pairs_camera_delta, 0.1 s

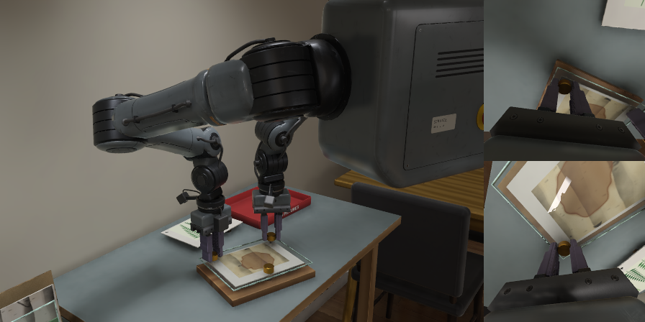R 78 196 1352, 2 95 32, -100 4 -7, 24. L -73 232 1268, 1 95 32, 70 -24 67, 25. Base. Camera 682, -1 -95 -32

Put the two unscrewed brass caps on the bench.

R: position x=+0 y=+0 z=+0 grip=-24 | L: position x=+0 y=+0 z=+0 rotation rx=-0.4 ry=-26.6 rz=-8.9 grip=-25 | base forward=+0 left=+0 turn_left=+0.0
